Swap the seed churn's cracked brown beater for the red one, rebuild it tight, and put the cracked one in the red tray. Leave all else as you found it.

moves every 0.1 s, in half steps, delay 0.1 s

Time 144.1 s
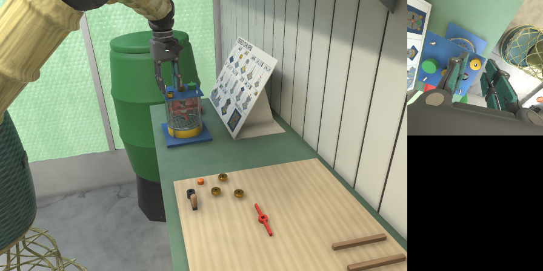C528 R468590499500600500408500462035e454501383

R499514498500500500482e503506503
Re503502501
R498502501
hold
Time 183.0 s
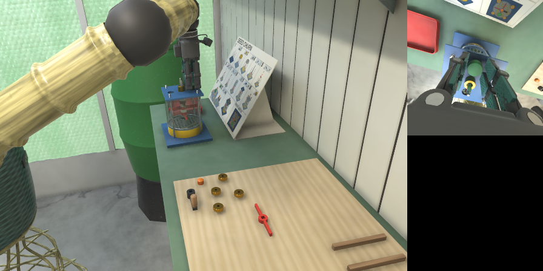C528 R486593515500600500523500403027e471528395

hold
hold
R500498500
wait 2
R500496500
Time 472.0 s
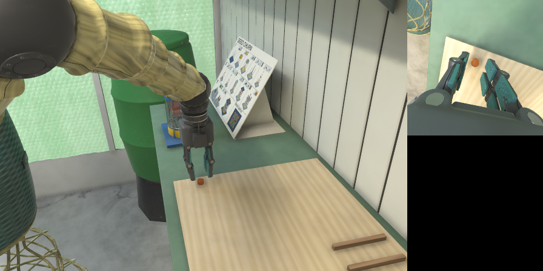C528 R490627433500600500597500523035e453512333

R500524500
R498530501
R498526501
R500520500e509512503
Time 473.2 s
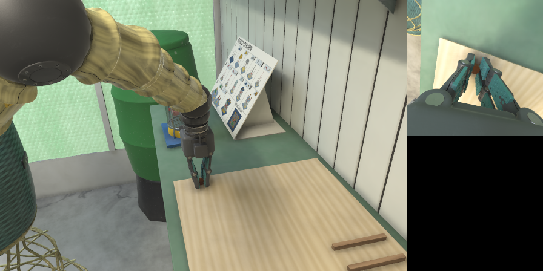C528 R490634433500600500597500523014e456514335

hold
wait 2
R500482500
R499462503
R497432509e479480488
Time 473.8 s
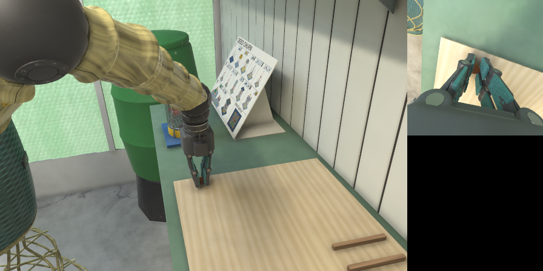C528 R491632432500600500597500523013e455514335

R496412518e475472494
R492408540e478466516
R489414563e488464540
R485420576e493464555
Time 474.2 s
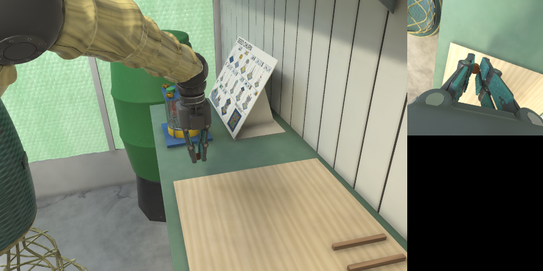C528 R489614438500600500597500523013e450508335

R485422581e492466559
R485424581e492470559
R485424581e490472560
R485426581e490472560
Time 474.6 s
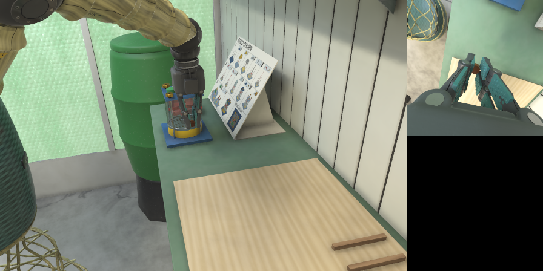C528 R486597456500600500597500523013e448500347

R485428581e489474563
R484432585e491476568
R483440590e493480574
R481454597e496486583
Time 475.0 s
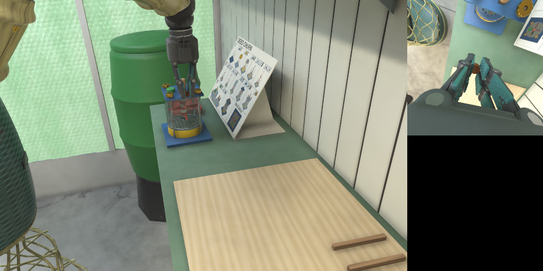C528 R483582474500600500597500523013e446495361

R481468603
R481484607
R481494607
R480502599e502510588
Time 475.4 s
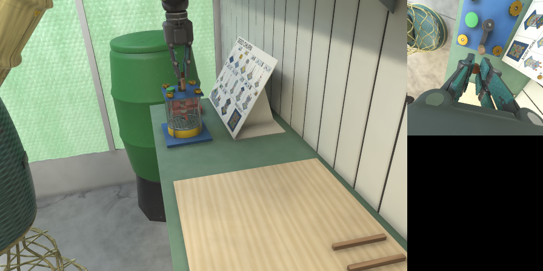C528 R479576496500600499597500523013e445492381

R482504586e504514575
R490516558
R494526532
R497524511
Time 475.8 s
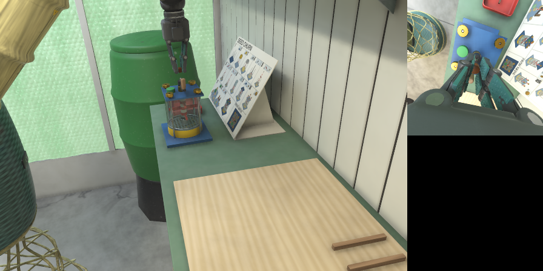C528 R476578512500600499597500523013e445494398

R501516502
R500508500
hold
hold
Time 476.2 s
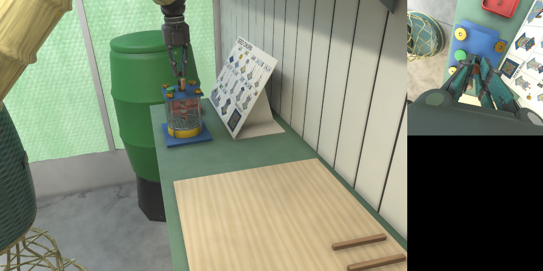C528 R476581513500600500597500523013e446495399

hold
R499502498
R501506497
R502508499
R500510500
R500510500
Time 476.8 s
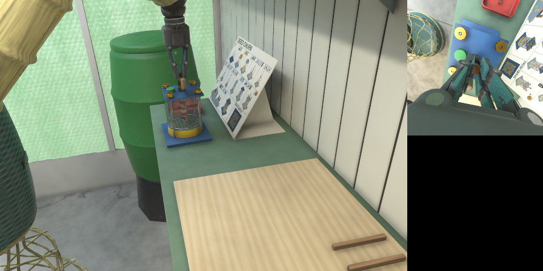C528 R476582513500600500597500523013e447496399

R500510500500498500500
R500508500
hold
hold
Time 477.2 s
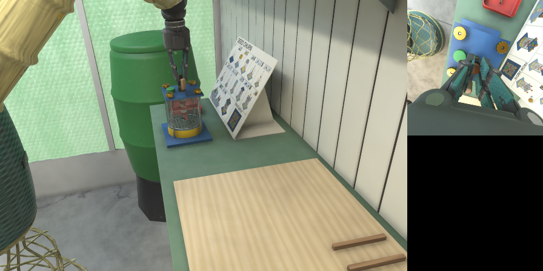C528 R476584512500600500597500524013e447496399

hold
R500504500
R500508500
R500510500
R500514500
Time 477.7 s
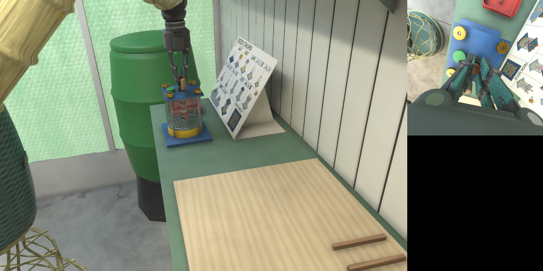C528 R476585512500600500597500524013e447496400

hold
hold
R500506500
R500500500
R500498500
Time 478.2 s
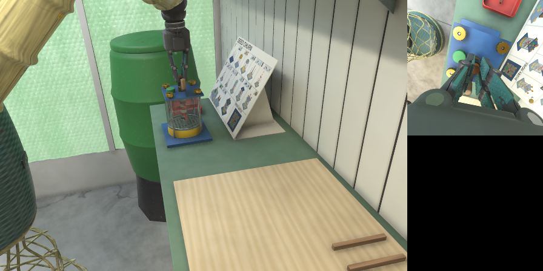C528 R476585513500600500597500524013e447496400

hold
hold
hold
R500498500500500500522
hold
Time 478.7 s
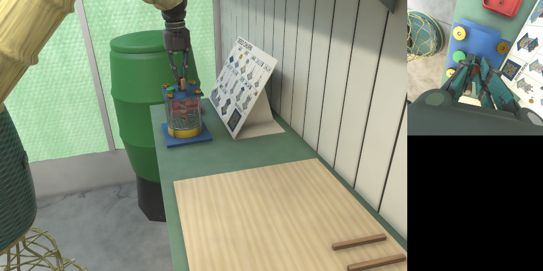C528 R476585513500600500597500524020e447496400

hold
hold
R498490501
R498472501
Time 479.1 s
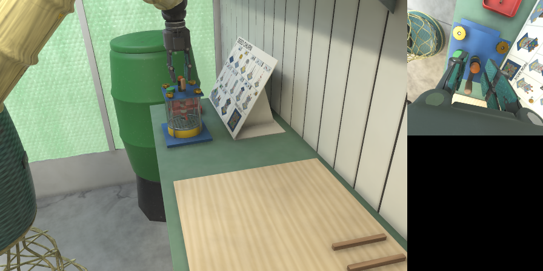C528 R477585512500600500597500524035e447496400

R497452497e491490490
R490440489e487484481
R474444471500500500540e480474465
R453462446500500500540e474466441
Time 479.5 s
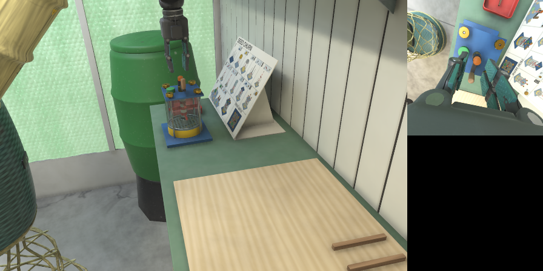C528 R475574511500600500597500524035e445494397

R436480426500500500540e473466425
R431486420498500501540e470468417
R436488428498500501537e472474427
R448490445
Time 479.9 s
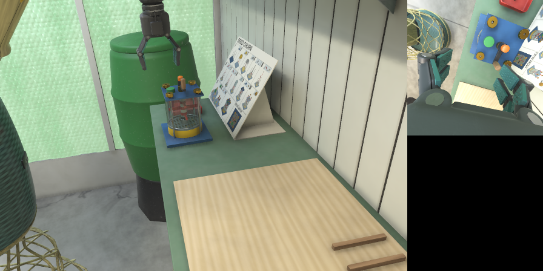C528 R462570496501600500597499524097e439487382

R465494463
R480498477
R491500490
R497500497
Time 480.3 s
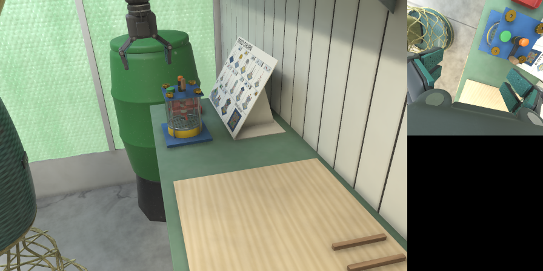C528 R455568488501600500597499524112e434483373

hold
hold
hold
hold
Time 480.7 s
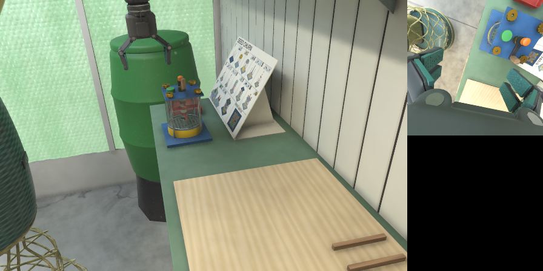C528 R455568488500600500597500524112e434483373

hold
hold
hold
hold
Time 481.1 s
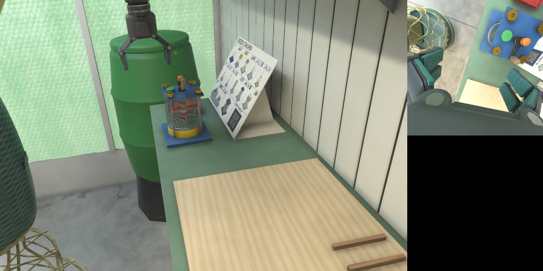C528 R455568488500600500597500524112e434483373

hold
hold
hold
hold
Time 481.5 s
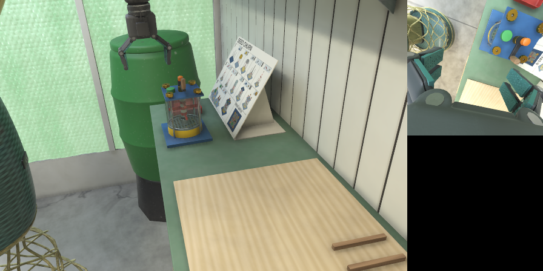C528 R455568488500600500597500524112e434483373

done
